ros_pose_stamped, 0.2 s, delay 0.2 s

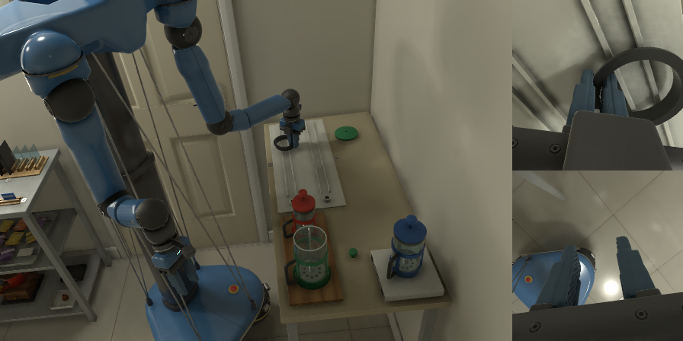R 401 -300 216, 28 -8 -96, 7 -99 10, 39. L 227 557 31, 0 0 -100, -100 1 0, 11. Base. Camera 1020 -719 1136, -48 61 -63, 83 54 -12
right_pose: {position: {x: 0.4012, y: -0.2999, z: 0.2164}, orientation: {x: 0.988, y: 0.044, z: 0.139, w: 0.045}}
right_gripper: {position: 0.0393}
left_pose: {position: {x: 0.2268, y: 0.5567, z: 0.0308}, orientation: {x: 0.703, y: -0.711, z: 0.000, w: 0.002}}
left_gripper: {position: 0.0111}
base: {forward: 0.0000, left: 0.0000, turn_left: 0.000}

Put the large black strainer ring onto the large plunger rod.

right_pose: {position: {x: 0.4012, y: -0.3002, z: 0.2164}, orientation: {x: 0.988, y: 0.044, z: 0.139, w: 0.045}}
left_pose: {position: {x: 0.2261, y: 0.5570, z: 0.0644}, orientation: {x: 0.703, y: -0.711, z: 0.000, w: 0.002}}
left_gripper: {position: 0.0072}
base: {forward: 0.0001, left: 0.0001, turn_left: 0.000}
